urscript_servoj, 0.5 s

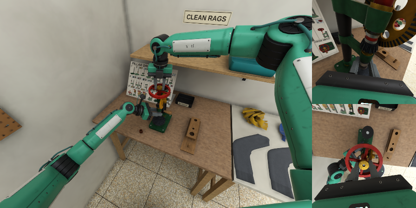R joints 114 18 -114 79 -64 79 65, 664 -71 330, 0 1 -100, -19 -98 -1, 29. L joints 43 17 -49 79 87 -49 -51, 668 -73 134, 18 -89 -41, -98 -20 0, 27. Torso joints 675. Head -5 42. Camera 139 -7 692, 74 -6 -67, -9 -100 0
servoj([1.9818, 0.3136, -1.9939, 1.3760, -1.1248, 1.3729, 1.1295]) # right
rq_move(188) # right
servoj([0.7508, 0.2884, -0.8591, 1.3875, 1.5229, -0.8479, -0.8953]) # left
rq_move(191) # left
set_torso([0.675])
set_head([-0.0851, 0.7345])

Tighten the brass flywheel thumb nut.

servoj([2.0656, 0.2637, -2.1416, 1.3664, -0.9936, 1.2952, 2.1781]) # right
rq_move(255) # right
servoj([0.7505, 0.2875, -0.8597, 1.3835, 1.5238, -0.8493, -0.8946]) # left
rq_move(255) # left
